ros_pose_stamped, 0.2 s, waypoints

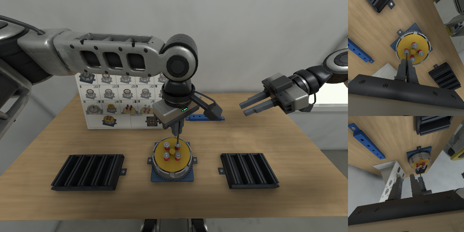R 390 -230 1051, 0 77 -64, -100 0 0, 22. L 326 -8 1019, 0 0 -100, -62 79 0, 4. Base. Head 0 47. Camera 119 0 1305, 68 0 -73, 0 -100 0
right_pose: {position: {x: 0.3901, y: -0.2297, z: 1.0510}, orientation: {x: -0.642, y: 0.640, z: 0.298, w: 0.300}}
right_gripper: {position: 0.0224}
left_pose: {position: {x: 0.3262, y: -0.0083, z: 1.0191}, orientation: {x: 0.326, y: -0.946, z: -0.001, w: 0.000}}
left_gripper: {position: 0.0043}
base: {forward: 0.0000, left: 0.0000, turn_left: 0.000}
head: {pan: 0.002, tilt: 0.821}

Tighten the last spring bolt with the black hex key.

right_pose: {position: {x: 0.3904, y: -0.2298, z: 1.0509}, orientation: {x: -0.642, y: 0.640, z: 0.297, w: 0.300}}
left_pose: {position: {x: 0.3262, y: -0.0103, z: 1.0151}, orientation: {x: 0.178, y: -0.984, z: -0.001, w: 0.000}}
left_gripper: {position: 0.0002}
